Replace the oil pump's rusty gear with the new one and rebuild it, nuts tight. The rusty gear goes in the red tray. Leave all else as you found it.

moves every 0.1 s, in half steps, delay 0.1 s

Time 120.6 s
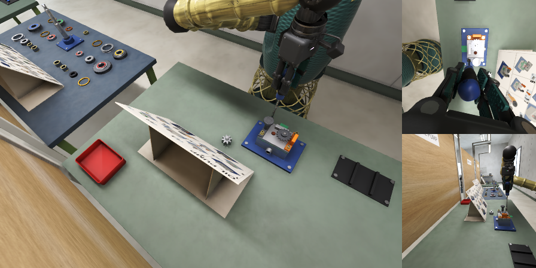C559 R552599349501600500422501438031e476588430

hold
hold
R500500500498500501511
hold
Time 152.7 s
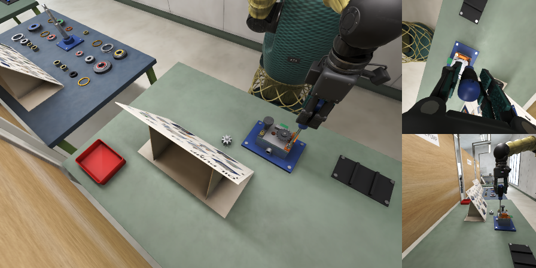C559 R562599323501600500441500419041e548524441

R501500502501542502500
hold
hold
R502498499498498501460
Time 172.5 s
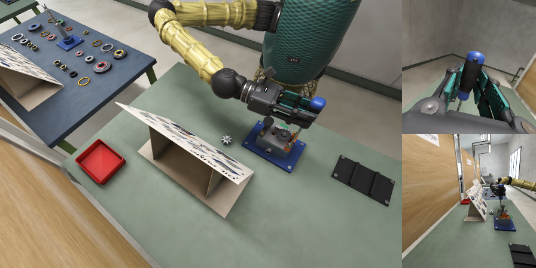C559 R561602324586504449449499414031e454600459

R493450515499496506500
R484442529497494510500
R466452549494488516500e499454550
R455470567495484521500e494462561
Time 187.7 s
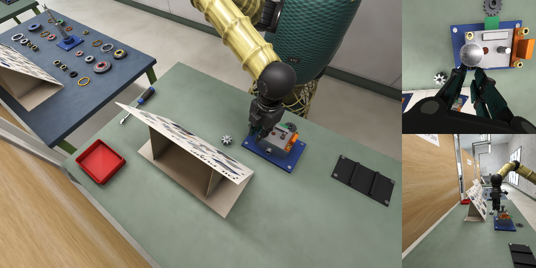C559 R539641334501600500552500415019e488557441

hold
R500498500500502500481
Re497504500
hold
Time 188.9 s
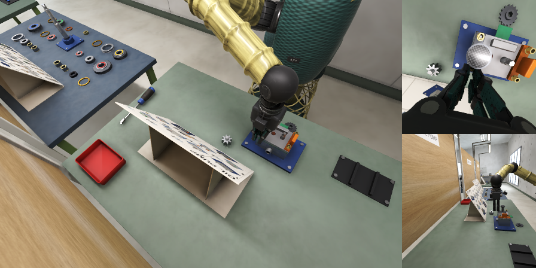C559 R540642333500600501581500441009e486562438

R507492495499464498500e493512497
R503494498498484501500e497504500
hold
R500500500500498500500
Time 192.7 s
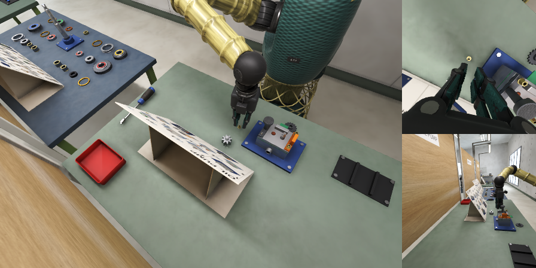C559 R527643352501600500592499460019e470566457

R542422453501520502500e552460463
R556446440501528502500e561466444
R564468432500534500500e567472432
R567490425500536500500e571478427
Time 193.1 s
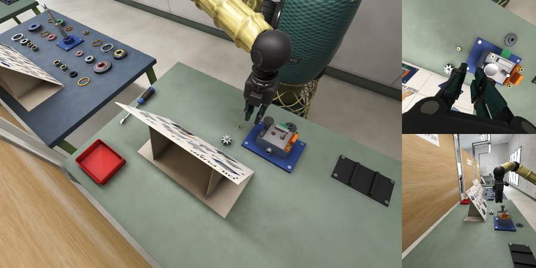C559 R536626343500600500584500446019e481558449

R568508424500536500500e571488424
R570524425500534500500e568498427
R564534432497532500500e561504431
R545542450497524500500e543510450
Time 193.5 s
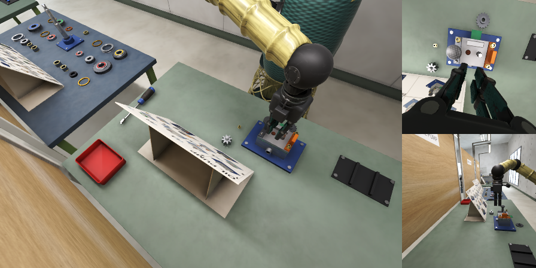C559 R551626327500600501567500426019e497555433

R523542474498514501500e519514469
R507530490e505510487
hold
hold
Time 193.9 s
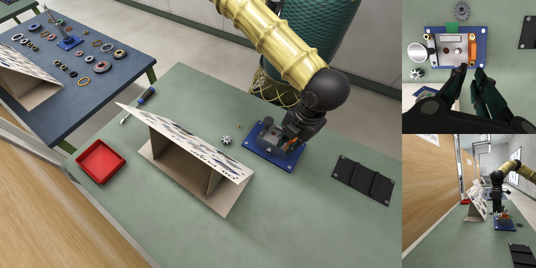C559 R558635319500600501557500418019e504557425

hold
R500512503499520498500
R499526506499538498500
R499532508500536500500
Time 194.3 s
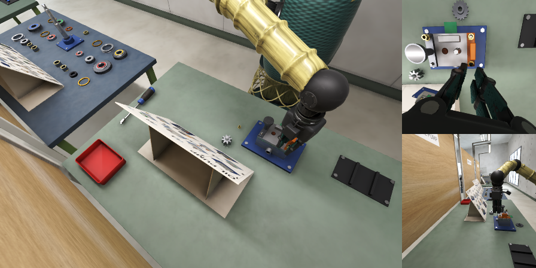C559 R558635320501600500553499415019e504557425

R499532506500526500481e500500497
R500520503500514500500e498504497
hold
R502500499
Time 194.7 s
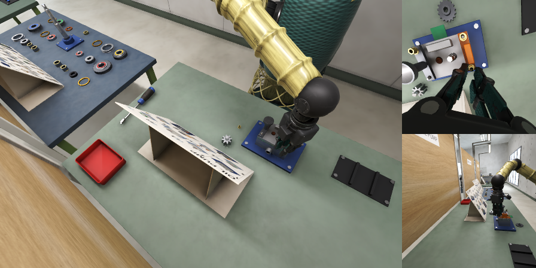C559 R557642321500600500534500406009e504556425

hold
hold
R502500496500480500500
R504500492500460500500
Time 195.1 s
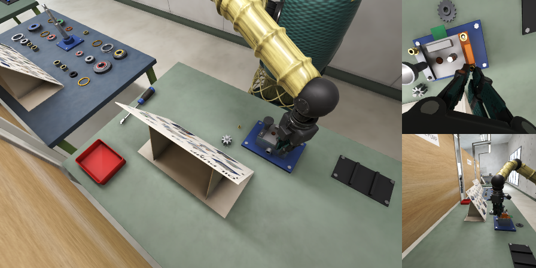C559 R557642321500600500536500407009e504556425

R506500491500440500500e483528487
R509498489499426498500e478536486
R510498490499422498500e480536485
R511498492499428498500e485532486
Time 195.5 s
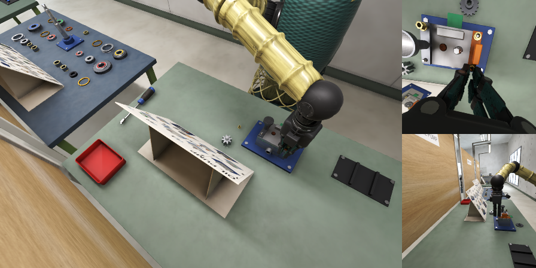C559 R559642319500600500575500434009e502561423

R508496494499448498500e490520493
R505492497499472498500e493510497
R502494499500488500500
hold
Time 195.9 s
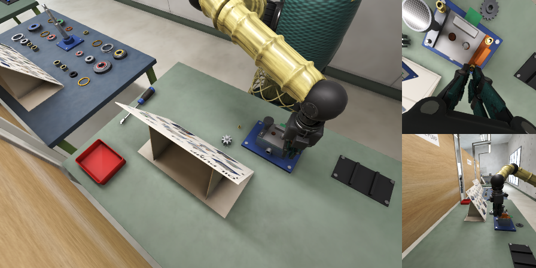C559 R560640318501600500592499462009e500566421

hold
hold
R491490487
R478482469
R462494446e508522477
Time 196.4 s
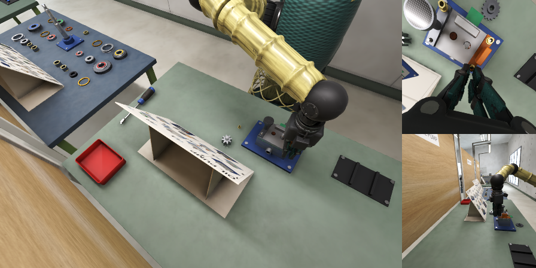C559 R559640317501600500593499462009e500566420

R451518432e508538467
R458556441498500501500e504544465
R470584462e497546472
R486592480e492544479
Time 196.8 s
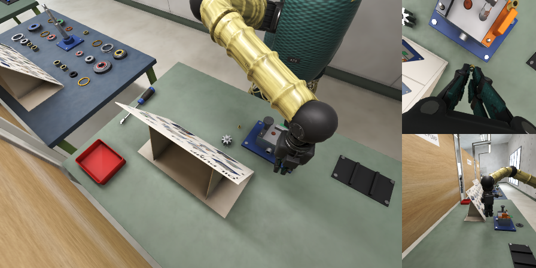C559 R550644304501600501593499462009e502573414

R494586492e491536484
R499564498e493524490
R501538502
R501514502
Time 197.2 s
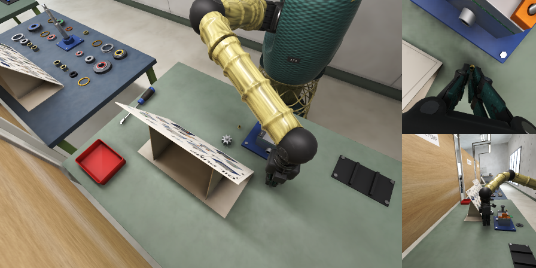C559 R548662302500600500593500462009e500581410

hold
hold
R502502499500500500510
hold
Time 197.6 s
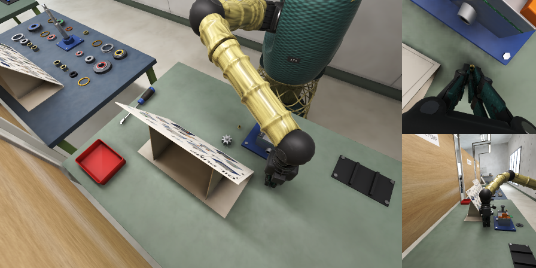C559 R548663302500600500593500462009e500581410

hold
R500500500
hold
hold
R501474502
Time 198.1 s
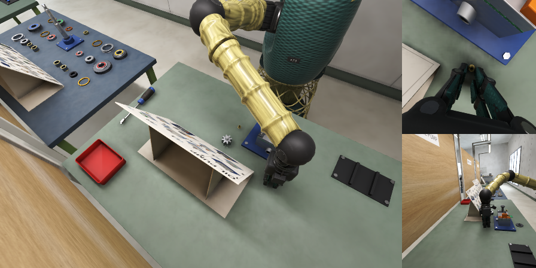C559 R548664302500600500593500462019e500581410

R502444503500496500500
R506412508500484500500e502470516
R512400516500468500500e500468520
R519400526500444500500e495470523
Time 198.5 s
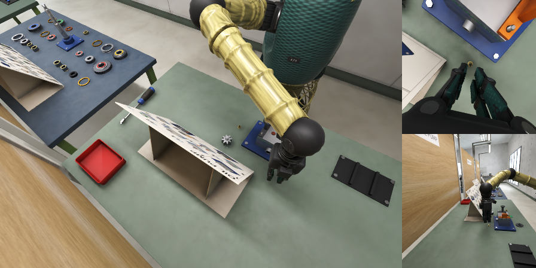C559 R549650303500600500595500470019e501577412

R530410538500424500500e490476524
R533434543500410500500e485488520
R535460546501402502500e482500516
R538480546503400500500e478510511
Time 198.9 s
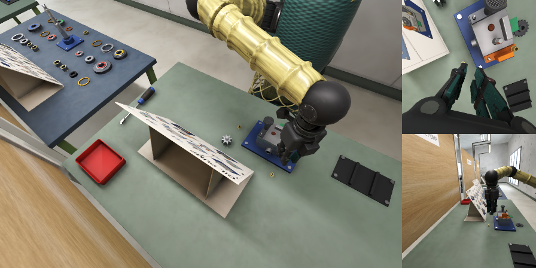C559 R555633311500600499596500529019e499572417

R538492546502400499500e477516509
R537498548500400500500e477520506
R537500548500400500500e479520505
R537500548500400500500e480522502
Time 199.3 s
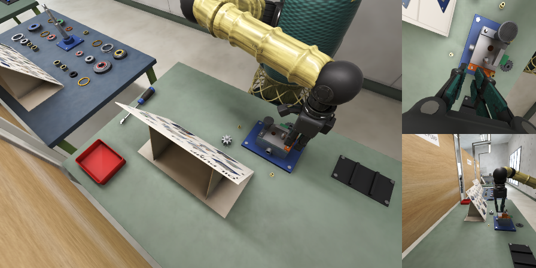C559 R563631322500600500550500587019e494574419

R539504548503400500500e483524500
R537504548503400500500e484524499
R535508546500404500500e485528496
R530514538500418500500e488526497
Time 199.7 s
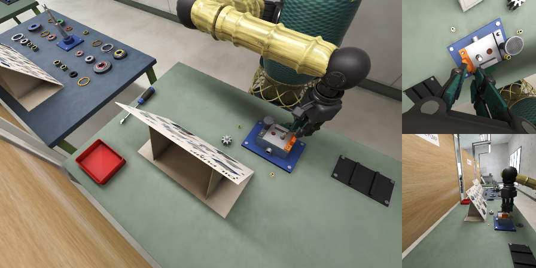C559 R571632332500600500477500597019e490579420

R523518528502438499500e491524494
R514512517502466499500
hold
hold
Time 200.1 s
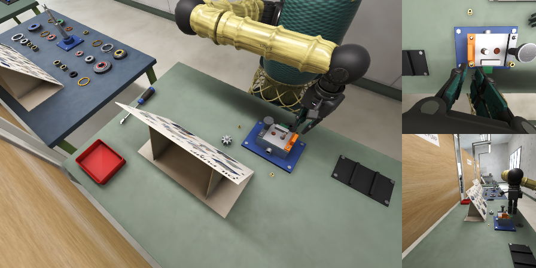C559 R575635337500600500442500582019e487584419

hold
R500516497
R502532499
R500536500
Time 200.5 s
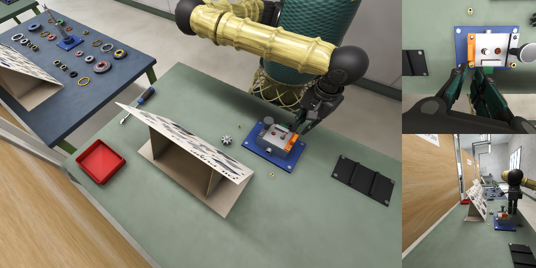C559 R575637337500600500443500582019e487584419

R500530500e495518493
R500518500
hold
hold
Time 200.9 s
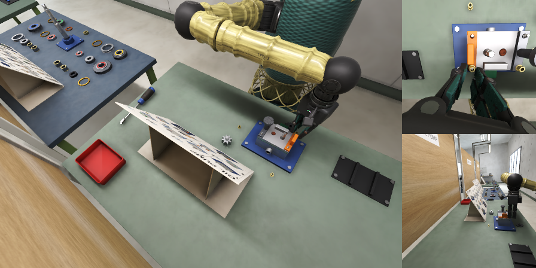C559 R575642337500600500443500582019e486587418

R501498502500500500481
hold
hold
hold
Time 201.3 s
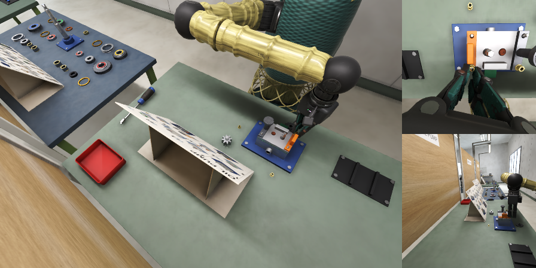C559 R575642337500600500443500582009e486587418

hold
hold
R498500501500480500500
R496500505501456502500e494514499
R492500506500436500500
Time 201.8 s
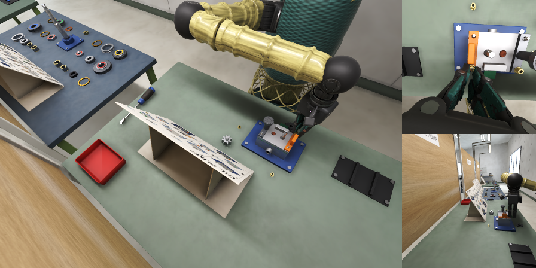C559 R575642338500600500435500576009e486587418

R490500507500428500500e489526498
R492496503500444500500
R496494501500468500500
hold
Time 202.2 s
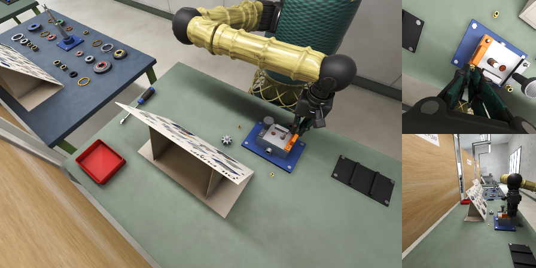C559 R573641339500600500409500541009e484592418

R500498500500496500500
hold
hold
R516484506
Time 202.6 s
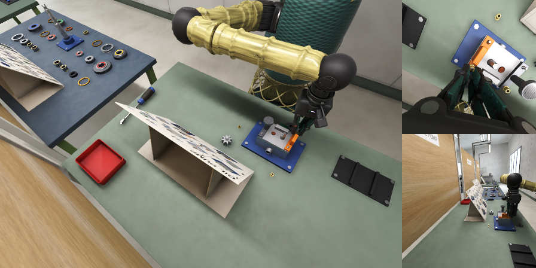C559 R573641339500600500407500538009e484592419

R535474514
R564490528e526486481
R583518537e532496472
R575556532e527514469
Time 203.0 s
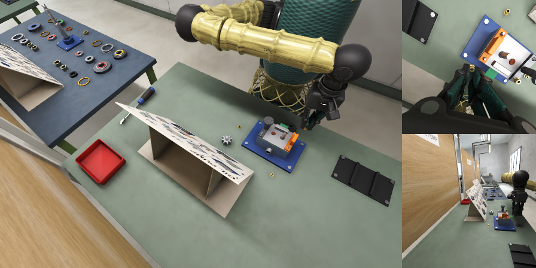C559 R583639343500600500407500538009e487589417

R555582525e516532471
R530594515e505542477
R515590507e500542483
R507564503e497532490
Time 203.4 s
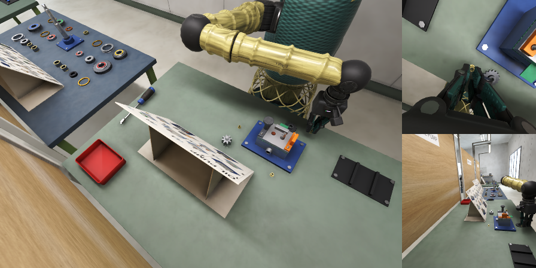C559 R593656348500600500407499538009e491594411

R503538500e498522494
R500516500
hold
hold
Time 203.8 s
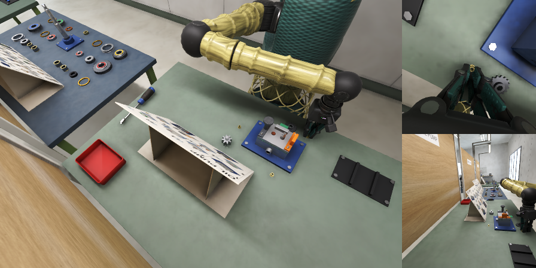C559 R594664348500600500407500538009e491599409

R500502500500500500510
hold
hold
hold
hold
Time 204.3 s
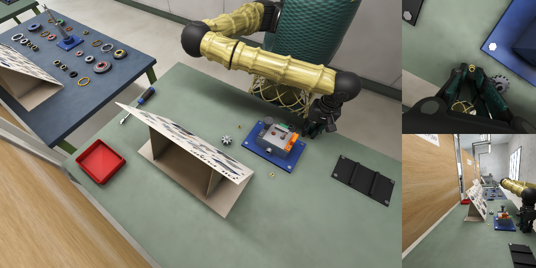C559 R594664348500600500407500538019e491599409

hold
R497480500500502500500
R491458501500504500500
R476436505500510500500e487468524
R459428505500518500500e477468534
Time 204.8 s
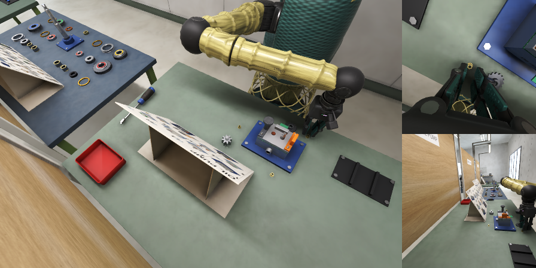C559 R592658348500600500408500540019e490596410

R440430506500526500500e468466545
R430438508501532502500e463470551
R424446510501536502500e460478554
R420452508500536500500e459480556
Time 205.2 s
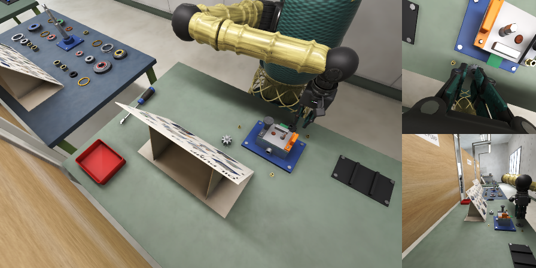C559 R579643350500600500419500558019e484590420

R417460508500536500500e460482558
R418464509501538502500e464484556
R433480509501532502500
R452494505500522500500
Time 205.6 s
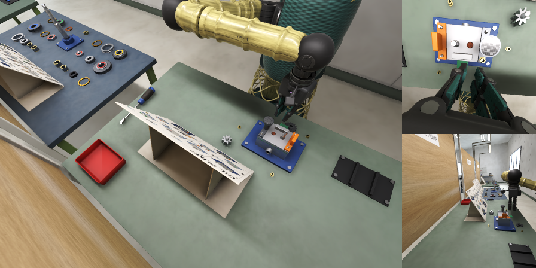C559 R561635351500600500438500578019e475586432

R477500502
R493500500
R502500499501500502500
hold
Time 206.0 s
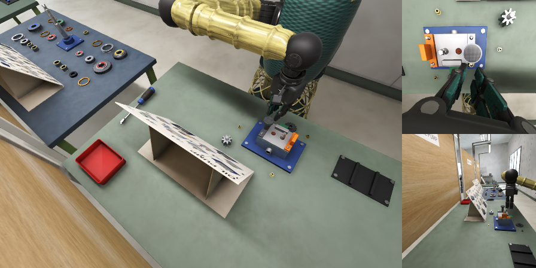C559 R556635352500600500443500582019e471585437

R503504500500502500500
R503516500500512500500
R503528498500522500500
R502532496500520500500e498512494
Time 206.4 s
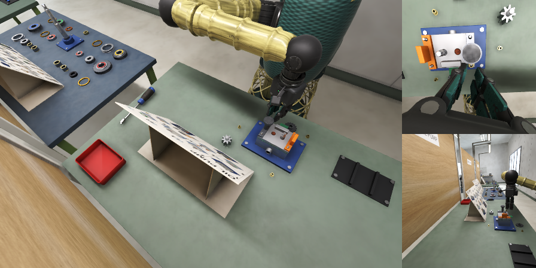C559 R557637352500600501448500586019e472585436

R502528499500512500500e497514495
R500516500e499506498
Re500502500
R502502499500500500481
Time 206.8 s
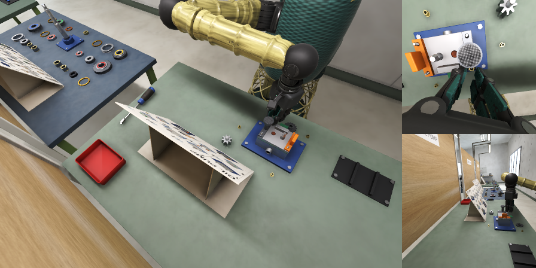C559 R557642352500600501455500589019e471587436

hold
hold
hold
hold
hold
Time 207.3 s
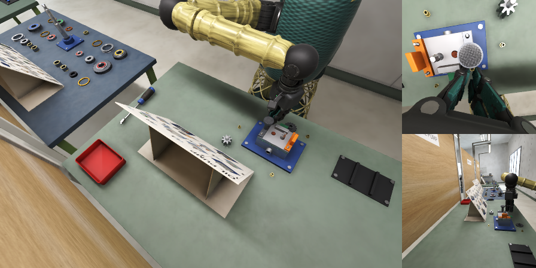C559 R557642351500600500455500589009e471587436

R500502503500484500500
R496500505500466500500
R496500508500446500500e490522500
R491500509500434500500e488526501
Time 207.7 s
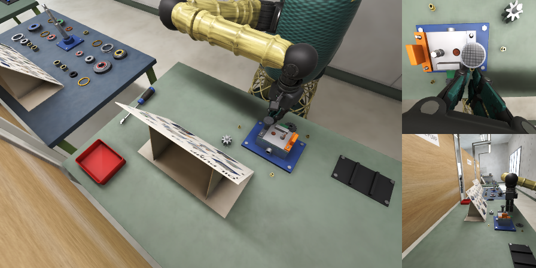C559 R556642352500600500441500580009e471588436

R491500509500430500500e488522504
R492500506500438500500e490520503
R495496503500458500500e492512503
R497494502501476502500
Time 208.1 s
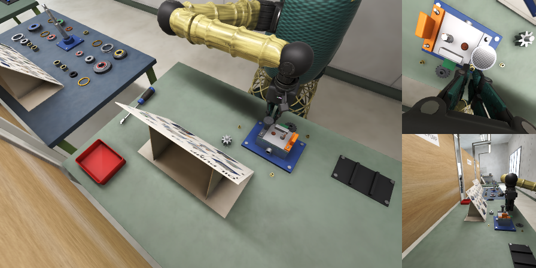C559 R554642354500600500410500544009e468593437

hold
R500498500500498500500
hold
hold
